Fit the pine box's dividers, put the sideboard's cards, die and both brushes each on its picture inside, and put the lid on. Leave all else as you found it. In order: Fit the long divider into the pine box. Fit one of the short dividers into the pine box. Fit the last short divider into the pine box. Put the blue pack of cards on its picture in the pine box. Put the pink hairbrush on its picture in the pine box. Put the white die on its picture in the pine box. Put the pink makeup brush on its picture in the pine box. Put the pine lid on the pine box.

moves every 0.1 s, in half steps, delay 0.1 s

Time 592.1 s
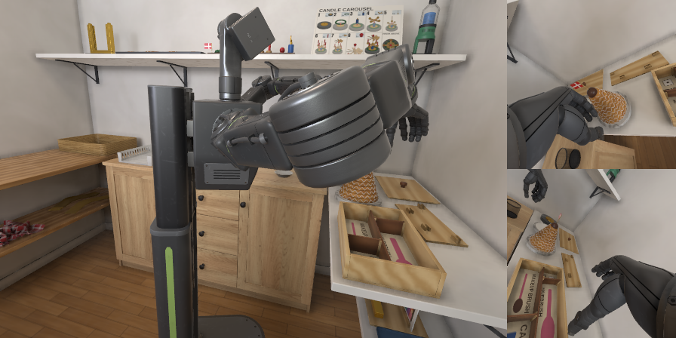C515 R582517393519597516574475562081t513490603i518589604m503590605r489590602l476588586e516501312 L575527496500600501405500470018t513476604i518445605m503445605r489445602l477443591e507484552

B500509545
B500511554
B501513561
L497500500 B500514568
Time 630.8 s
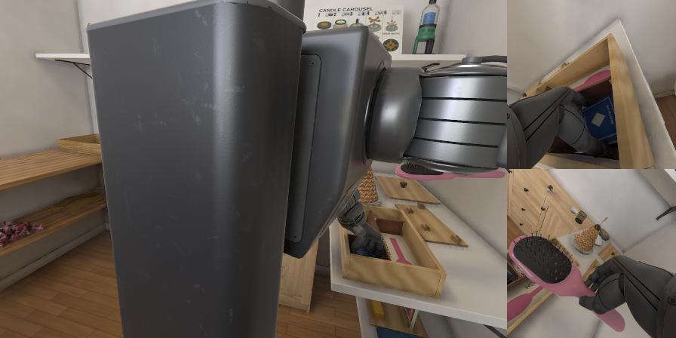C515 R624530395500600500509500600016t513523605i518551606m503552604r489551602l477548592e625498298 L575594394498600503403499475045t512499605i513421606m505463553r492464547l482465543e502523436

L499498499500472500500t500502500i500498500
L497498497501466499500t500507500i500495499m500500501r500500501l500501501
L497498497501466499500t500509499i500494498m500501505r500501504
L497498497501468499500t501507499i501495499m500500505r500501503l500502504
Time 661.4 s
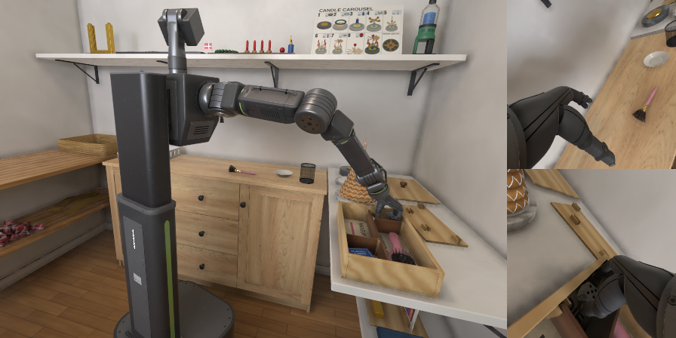C515 R616594447500600500600500503021t512516604i512562605m505537562r492534555l482533550e539502423 L445530614500600500436500423081t513510603i520411604m505412605r492466555l482467550e353482591

R497480500 L507512499500498500500t500492501i500511501m500511500
R497460500 L520528497500494500500t500489501i500514501m500512500
R499428499e472488463 L541556496500488500500t500489501i500512500m500512500
R496402501e464486449 L561584497500484500500i500511500m500512500
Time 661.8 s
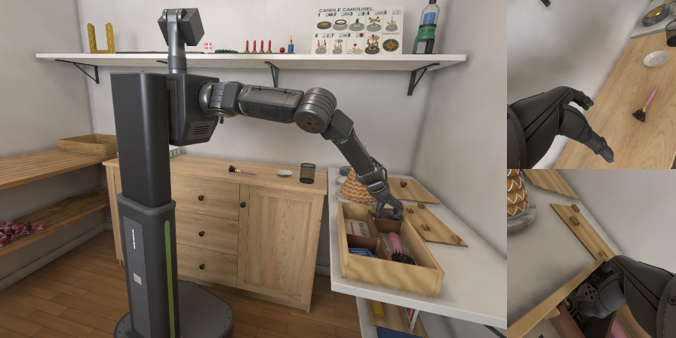C515 R616592447500600500600500503021t512516604i512562605m505537562r492534555l482533550e538501422 L445531614500600500436500423075t513506604i520419605m505419605r492466555l482467550e355482592

R491384508500496500500 L579608495500480500500t500496499i500511500m500512500
R480384520500490500500 L591622496501476499500t500496498i500506500m500510500
R458398549500478500500 L598632494500474497500t500493499i500505500m500505500e641548536
R434416581500464500500 L602636493500474497500t500490500i500503500m500503500
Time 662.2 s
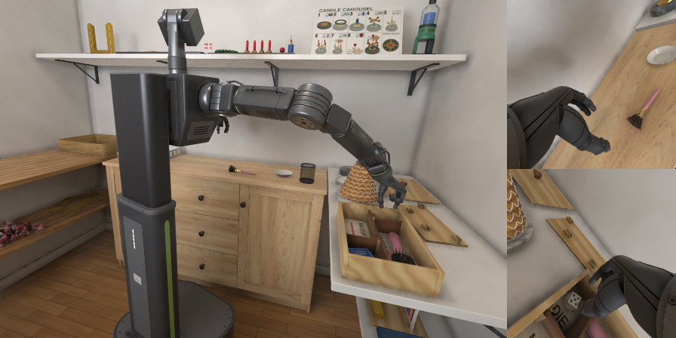C515 R616578447500600500600500504021t512516604i512562605m505537562r492534555l482533550e532499414 L455544614499600500443499418050t513496605i520434606m505433605r492466555l482467550e369485597

R414432606500454500500e474494470 L602636493500474497500t500499500
R401440622500448500500e479498478 L601636492501474499500t500495499i500505499m500504499r500500499l500500499
R396444629501444501500e487500487 L593630493501476499500t500497500i500501500m500501500r500500501l500500501
R395446630501442501500e497498497 L582622493501478499500t500495500m500499500r500500501l500500501
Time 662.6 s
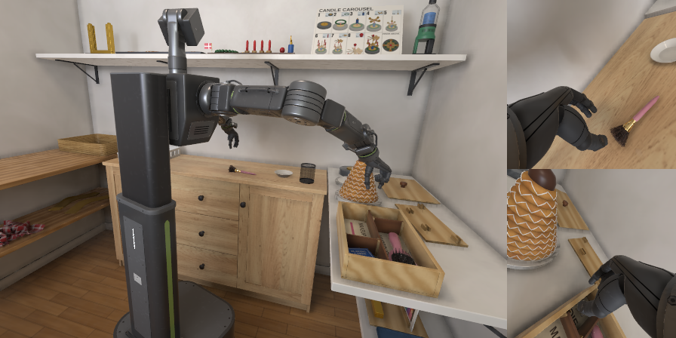C515 R605564462501600499597499525021t512516604i512562605m505537562r492534555l482533550e527497409 L473567613499600499456499410038t513489604i520438605m505438605r492466555l482467550e392495600

R393448631501442501500e506498506 L557602495t500496500i500501500m500501500r499500500
R392448630501442501500e514500514 L533578496501490499500t500498500i500499500m500499500
R391448631501444501500e524502524 L513548499
R391448631501442501500 L501524499501498499500
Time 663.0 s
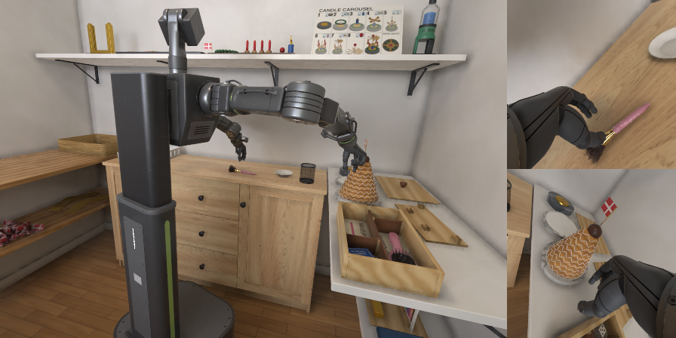C515 R590556482501600499585500552021t512516604i512562605m505537562r492534555l482533550e527497409 L484585612499600499465499406032t513484604i520439605m505439605r491466555l482467550e407506597

R391450631501442501500
R393450631501442501500 Lr501500500
R393450631501444501500
R393450631501444501500
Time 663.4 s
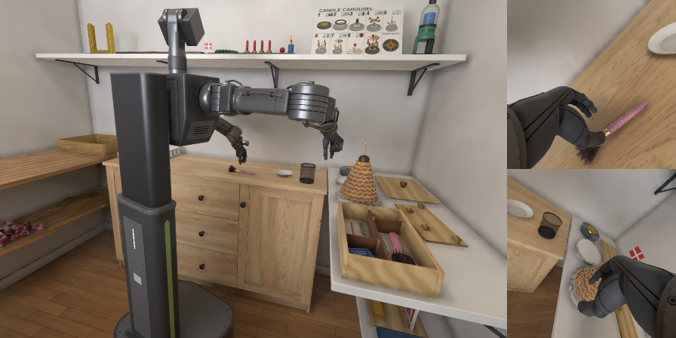C515 R574548502501600500566500575021t512516604i512562605m505537562r492534555l482533550e532497414 L484588612500600500466500406033t513484604i520438605m505438605r491467555l482467550e409508597

R393448631501444501500
R392448630501442501500
R394448629500442500500
R395448627500444500500
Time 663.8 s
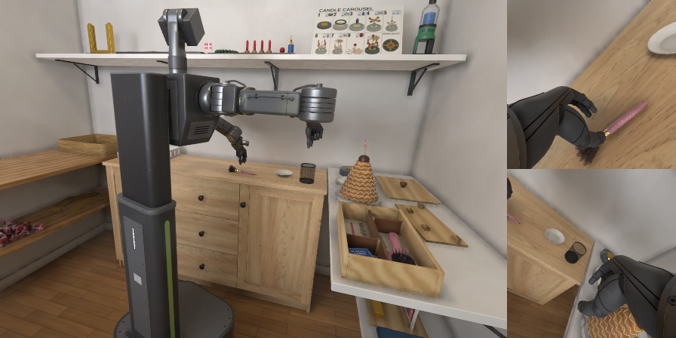C515 R559541523501600500541500591021t512516604i512562605m505537562r492534555l482533550e541498426 L484588612500600500466500406033t513484604i520438605m505438605r492466555l482467550e408508597

R399450623500446500500e543490625 Le500500500
R406454613501452501500
R424462591501460501500
R441472566503470500500
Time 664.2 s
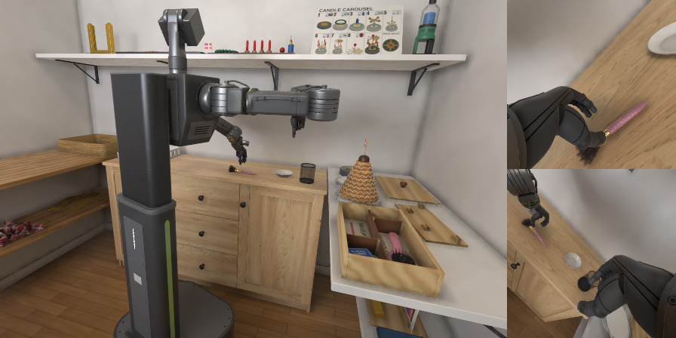C515 R544533542500600500513500599021t512516604i512562605m505537562r492534555l482533550e549497445 L484588612500600500466500406033t513484604i520438605m505438605r492466555l482467550e408508597

R463482539
hold
L499498499
hold
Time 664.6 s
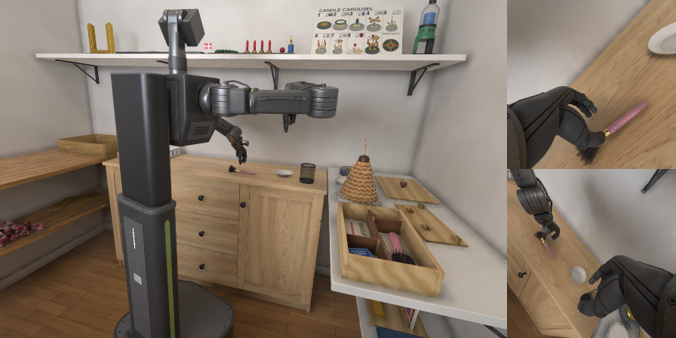C515 R537530551500600500500500600021t512516604i512562605m505537562r492534555l482533550e551496454 L484588612500600500466500406033t513484604i520438605m505438605r492466555l482467550e408508597

R497498500500500500500
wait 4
L497498500
hold
hold
L497516497500498500500
L497532494500496500500
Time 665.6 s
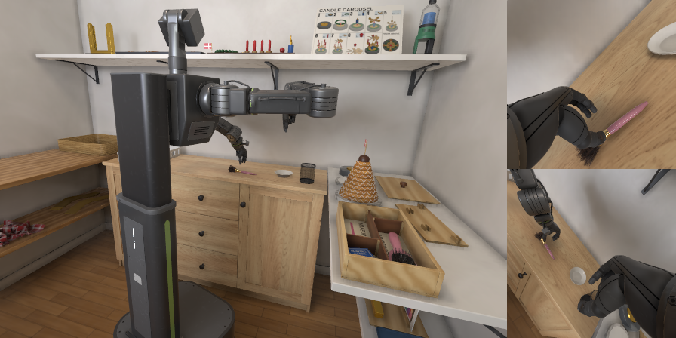C515 R537530551500600500500500600021t512516604i512562605m505537562r492534555l482533550e551496455 L484588612500600500466500406033t513484604i520438605m505438605r492466555l482467550e408508597

L497548494
L499552496
L497554497
L497548497e514528489
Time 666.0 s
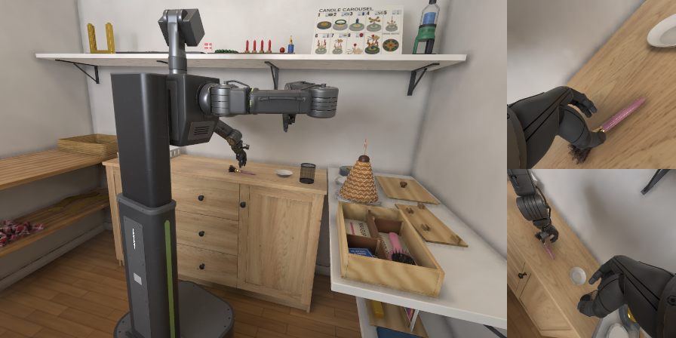C515 R537530551500600500500500600021t512516604i512562605m505537562r492534555l482533550e551496455 L484594611500600500467500405033t513484604i520438605m505438605r492466555l482467550e410512596

L497534497
hold
hold
L497500500t500497500i500503500m500502500
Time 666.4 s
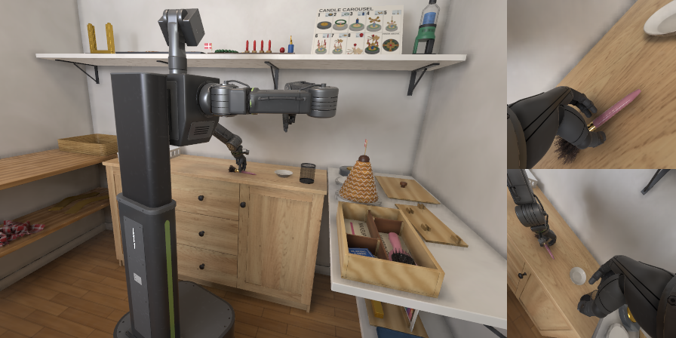C515 R537530551500600500500500600021t512516604i512562605m505537562r492534555l482533550e551496455 L484600611500600500467500405033t513484604i520438605m505438605r492466555l482467550e412516594

Lt500495500i500505500m500504500
Li500505500m500504500
Lt500496500i500505500m500504500
Lt500496500i500505500m500504500
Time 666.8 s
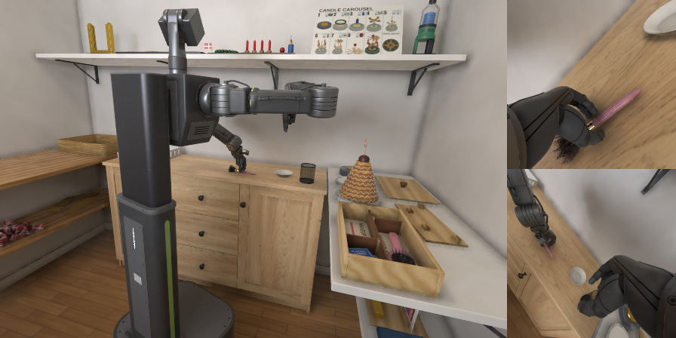C515 R537530551500600500500500600021t512516604i512562605m505537562r492534555l482533550e551496455 L484600611500600500467500405026t513480604i520442605m505441605r492466555l482467550e412516594

Lt499496500i500505500m500504500
Lt499496500i500505500m500504500
Lt500496500i500505500m500505500
Lt500496500i500506500m500504500
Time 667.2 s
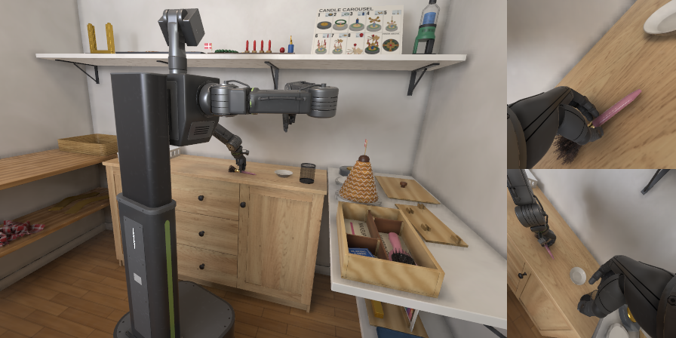C515 R537530551500600500500500600021t512516604i512562605m505537562r492534555l482533550e551496455 L484600611500600500468500405016t512475604i520448605m505446605r492466555l482467550e412516594

Lt500496500i500506500m500505500
Lt500501500i500501500m500505500
Li500500499m500505500
Lt500495499i499504499m500500499
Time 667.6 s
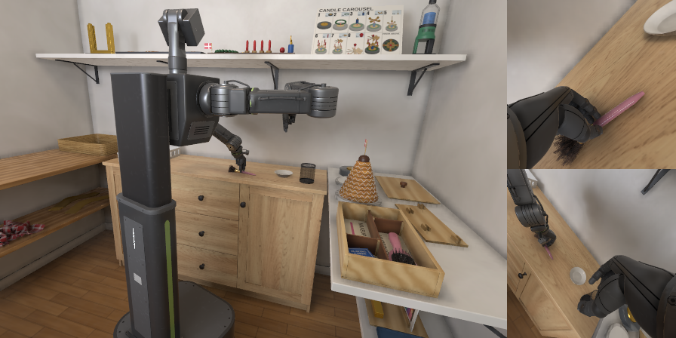C515 R537530551500600500500500600021t512516604i512562605m505537562r492534555l482533550e551496455 L484600611500600500468500405009t512473605i520452606m505451605r492466555l482467550e412516594

Lt501488497i499506498m500501498r500500499l501500499
Lt501485496i499508498m500503498r500500497l501500498
Lt501488497
Lt501492497i499506498m499502499l500500498
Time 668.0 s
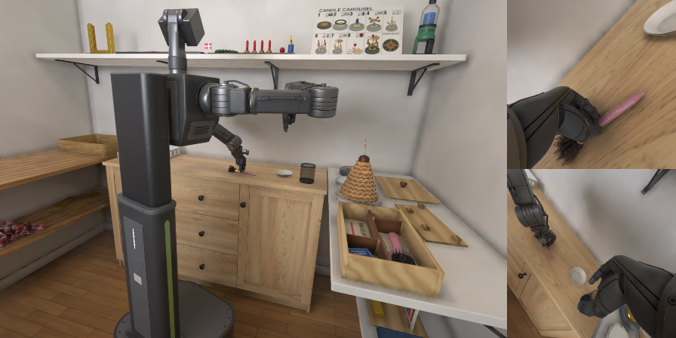C515 R537530551500600501500499600021t512516604i512562605m505537562r492534555l482533550e551496455 L484600611500600500468500405007t512472605i520453606m506452604r492466554l482467549e412516594

Lt501492498r500500498l500500498
Ll500500498
hold
hold
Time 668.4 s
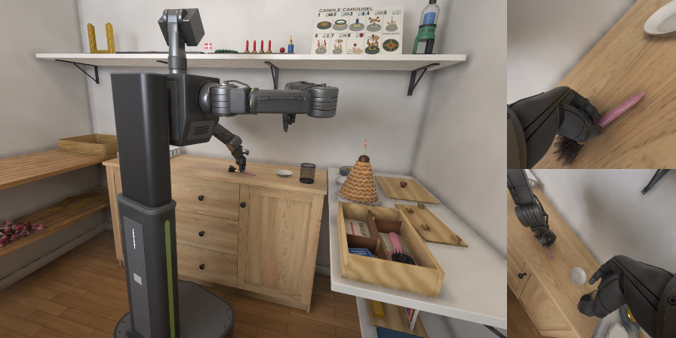C515 R537530551500600500500500600021t512516604i512562605m505537562r492534555l482533550e551496455 L484600611500600500468500405007t512473605i521454606m505452604r492467551l482467547e412516594

R490500487 L497484500m500501500r499499499l500499499
R481500474 L497462500
R467500451 L496430501
R456498437499500501500 L493408501500506500500t500495498m500502499e473442518
